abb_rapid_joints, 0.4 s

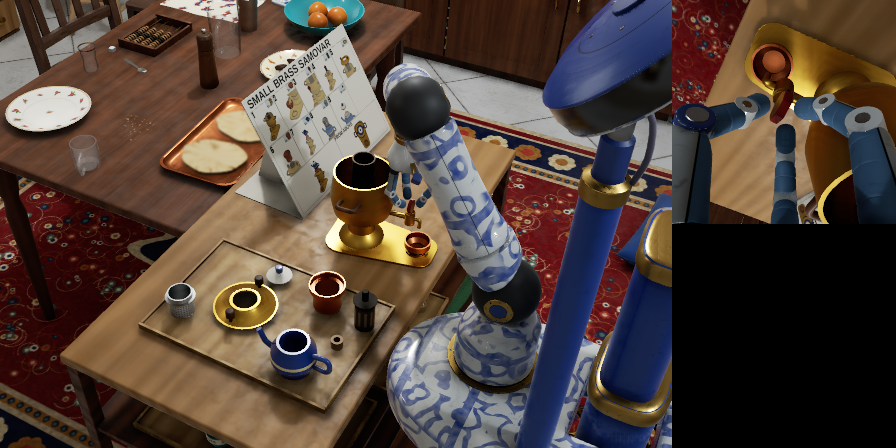R joints -6 30 -60 111 26 59 -70, 349 -274 141, -7 0 -100, 100 6 -7, 22, tips 0 -22 146, 15 10 145, -14 10 145. Torso joints 490. Base. Camera -138 959 1209, 36 -67 -65, -88 -48 0
MoveAbsJ [-5.7,29.6,-59.9,111.3,26.3,58.5,-69.8], vmax, fine, tool0;
g_MoveTo 22.0;
Set_thumb [0.0,-21.6,146.1];
Set_index [14.6,10.1,145.0];
Set_middle [-14.5,10.1,145.0];
Set_torso [490.3];
Set_base [0.0,0.0,0.0];

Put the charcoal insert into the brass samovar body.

MoveAbsJ [-8.5,23.9,-64.3,112.8,21.0,60.7,-67.8], vmax, fine, tool0;
g_MoveTo 29.8;
Set_thumb [0.0,-22.3,145.9];
Set_index [19.1,11.4,146.4];
Set_middle [-19.3,11.5,146.5];
Set_base [-0.1,0.0,0.0];
